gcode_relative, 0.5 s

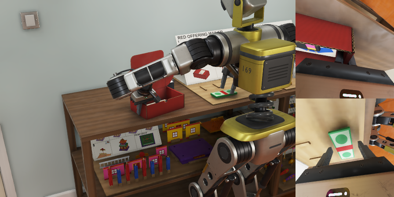R 398 -214 47, 2 25 -97, -100 9 0, 80. L 433 281 23, 34 4 -94, -12 99 0, 9. Base. Camera -946 897 718, 83 -40 -38, -45 -89 -4

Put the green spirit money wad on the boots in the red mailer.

T1 G91 G1 X0.5 Y0.7 Z-11.1
T2 G91 G1 X0.0 Y0.0 Z0.0 A0.0 B0.0 C0.0 S0.1
